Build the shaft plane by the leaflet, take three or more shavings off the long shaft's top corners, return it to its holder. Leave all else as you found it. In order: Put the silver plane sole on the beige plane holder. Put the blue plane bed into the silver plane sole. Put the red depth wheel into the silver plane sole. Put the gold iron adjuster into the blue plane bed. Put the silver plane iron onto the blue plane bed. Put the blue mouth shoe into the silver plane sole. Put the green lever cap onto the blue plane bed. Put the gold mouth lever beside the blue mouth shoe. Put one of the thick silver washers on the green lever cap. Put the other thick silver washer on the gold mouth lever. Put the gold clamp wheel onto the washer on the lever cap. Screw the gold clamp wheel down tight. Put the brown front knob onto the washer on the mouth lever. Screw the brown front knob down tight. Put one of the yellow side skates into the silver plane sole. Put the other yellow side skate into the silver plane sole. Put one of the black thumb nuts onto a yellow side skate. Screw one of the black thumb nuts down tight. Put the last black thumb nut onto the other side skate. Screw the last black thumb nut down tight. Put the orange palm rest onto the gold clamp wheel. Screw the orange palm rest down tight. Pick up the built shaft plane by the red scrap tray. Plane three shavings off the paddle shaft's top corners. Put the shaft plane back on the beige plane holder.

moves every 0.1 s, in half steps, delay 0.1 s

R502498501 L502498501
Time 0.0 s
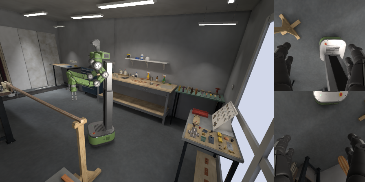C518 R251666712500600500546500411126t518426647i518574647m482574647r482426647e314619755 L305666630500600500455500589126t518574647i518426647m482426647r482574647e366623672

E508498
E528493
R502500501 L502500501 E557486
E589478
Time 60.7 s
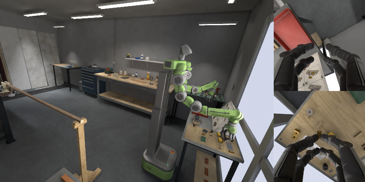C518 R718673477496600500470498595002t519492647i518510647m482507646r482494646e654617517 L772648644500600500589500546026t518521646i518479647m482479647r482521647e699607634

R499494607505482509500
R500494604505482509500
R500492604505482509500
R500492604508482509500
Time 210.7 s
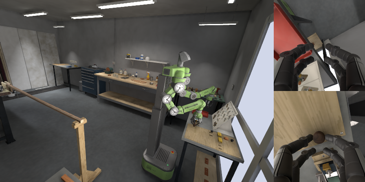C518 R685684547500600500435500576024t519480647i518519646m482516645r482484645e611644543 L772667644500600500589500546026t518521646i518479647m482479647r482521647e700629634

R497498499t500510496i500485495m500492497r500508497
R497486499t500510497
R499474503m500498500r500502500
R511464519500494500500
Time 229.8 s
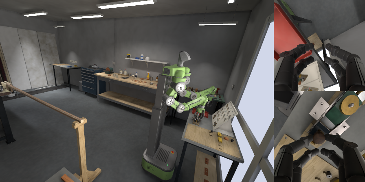C518 R698676563500600500599500512022t518480647i518519647m482510643r482492643e627636547 L772667644499600500589501546026t518521646i518479647m482479647r482521647e700629634

R483500503500596500500
R488500502500570500500
R492500502500532500500
hold
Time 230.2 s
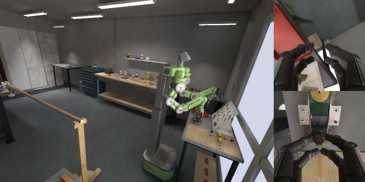C518 R696676563500600500588500452022t518480647i518519647m482510643r482492643e625639546 L772667644500600500589500546026t518521646i518479647m482479647r482521647e700629634

R497500499
hold
Rt500504499i500494498
Rt500501500i500500501
Rt500499500i500501500m500501500r500499500
Rt500498500i500501500m500502500r500498500
Rt500497499i500502499m500503500r500497500
Ri500502499m500504500r500496500
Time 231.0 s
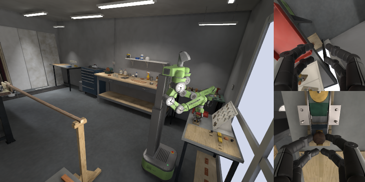C518 R696676563500600500588500452026t518479647i518521648m482510643r482492643e625639546 L772667644500600500589500546026t518521646i518479647m482479647r482521647e700629634

Rt500496500i500505500m500509502r500489502
Rt500498500i500503499m500510502r500488502
Rm500509502r500489502
R497498499m500506502r500493502
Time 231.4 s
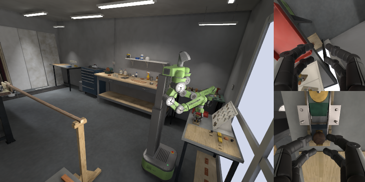C518 R696677563500600500588500452033t518475647i518524647m482518645r482483645e625639546 L772667644500600500589500546026t518521646i518479647m482479647r482521647e700629634

R501498497500480500500
R505498497500446500500
R510500497500416500500m500501500
R512500498500398500500
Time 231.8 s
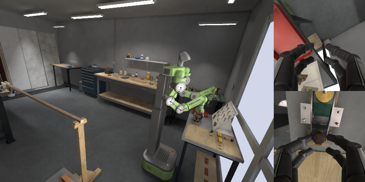C518 R696676563500600500595500469033t518475647i518525646m482524647r482476647e625638546 L772667644500600500589500546026t518521646i518479647m482479647r482521647e700629634

R514498501502390499500
R515498505502388499500e508474502 Le500502500
R511498507500386500500
R509500511500386500500
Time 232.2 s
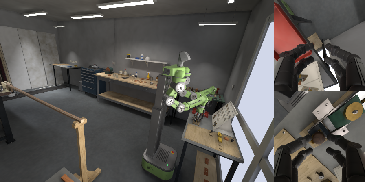C518 R700676563500600500588500548033t518475647i518525646m482524646r482476647e627634547 L772667644499600500589500546026t518521646i518479647m482479647r482521647e700629634

R506500515502386499500
R504498516501388497500
R499498514499388498500
R496498516500386500500e502494503
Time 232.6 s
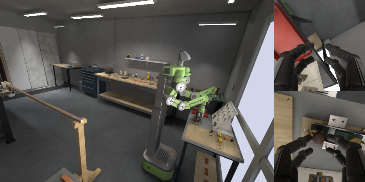C518 R702676566500600500521500598033t518475647i518525646m482524646r482476647e629630548 L772667644500600500589500546026t518521646i518479647m482479647r482521647e700629634

R493498516500386500500e502502503
R490498515500388500500e497504502
R486500512500388500500e494504501
R484500509500386500500e490502499
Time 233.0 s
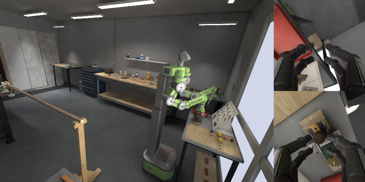C518 R701676570500600500439500580033t518475647i518525646m482524646r482476647e629629548 L772667644500600500589500546026t518521646i518479647m482479647r482521647e700629634

R482498505500386500500e489502497
R480498502502386499500e487504498
R479500500500386500500e486504496
R481498495500386500500e486502496
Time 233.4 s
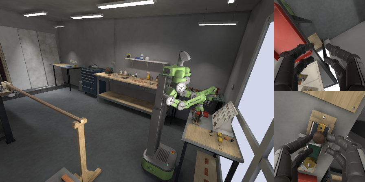C518 R698676571500600500400500505033t518475647i518525646m482524646r482476647e626630548 L772667644500600500589500546026t518521646i518479647m482479647r482521647e700629634

R482498492500386500500e488502495
R482500489500386500500e488502495
R486500487500386500500e490502494
R491500484500388500500e493504495
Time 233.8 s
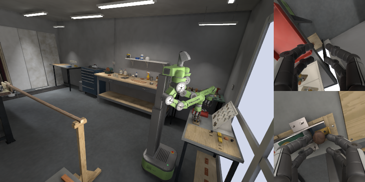C518 R694676570500600500431500427033t518475647i518525646m482524646r482476647e623630547 L772667644499600500589501546026t518521646i518479647m482479647r482521647e700629634

R495500482500386500500e495500496
R496500481500386500500e496498498
R497498483500392500500e498496497
R501498486500404500500e502498499
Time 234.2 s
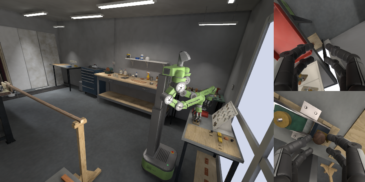C518 R694676567500600500510500401033t518475647i518525646m482524646r482476647e621630546 L772667644499600500589500546026t518521646i518479647m482479647r482521647e700629634

R501498490500432500500
R500500496500468500500
hold
hold
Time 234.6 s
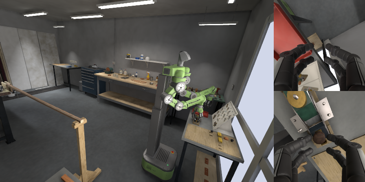C518 R694676564500600500558500418033t518475647i518525646m482524646r482476647e621630546 L772667644500600500589500546026t518521646i518479647m482479647r482521647e700629634

hold
Rt501505500i500495500m500495500r500505500
Ri500491500
Rt500505500i500496500r500505500
Rt500505500i500499500m500495500r500505500
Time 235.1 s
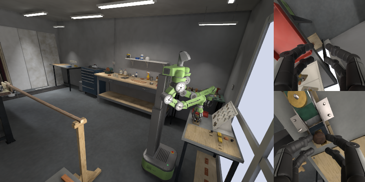C518 R694676564500600500558500418025t519479647i518520647m482521646r482480647e621630546 L772667644500600500589500546026t518521646i518479647m482479647r482521647e700629634

Rt500501500i500498500m500499500r500502500
Rt500504498i500492498m500495498r500506498
Rt500506497i500488496m500492496r500509496
Rm500492497
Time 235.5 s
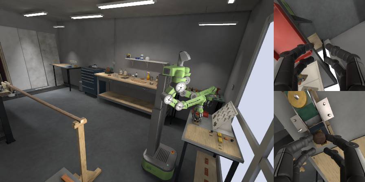C518 R694676565500600500558500418024t519480646i518520647m482517646r482484646e621630546 L772667644500600500589500546026t518521646i518479647m482479647r482521647e700629634

R497498502500520500500t500507498i500488496m500494498r500506498
R492498507500554500500i500489497m500497500
R493498511500584500500r500501500
R495498515500602500500
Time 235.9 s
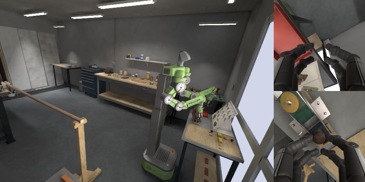C518 R694676565500600500533500406023t518480646i518519646m482510643r482492643e621631546 L772667644500600500589500546026t518521646i518479647m482479647r482521647e700629634

R498498517500610500500
R501498518500614500500
R504498516499614498500e513512506
R508498514500614500500e513502506
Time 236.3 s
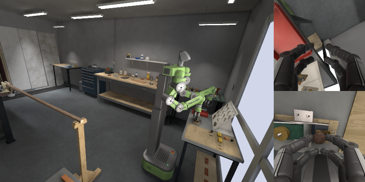C518 R694676569500600500452500412023t518481646i518519647m482509643r482492643e623635547 L772667644500600500589500546026t518521646i518479647m482479647r482521647e700629634

R510498510500614500500e515500505
R511498507500612500500e516500504
R514498504500614500500e516500504
R514498501500614500500e516498504
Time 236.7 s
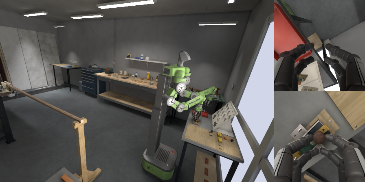C518 R697676571499600500402499479023t518481647i518519647m482509643r482492643e626635548 L772667644500600500589500546026t518521646i518479647m482479647r482521647e700630634

R514498497499614498500e515500503
R513498495499614498500e515502503
R513498490500614500500e513502502 Le500492500
R509498488500614500500e511500499
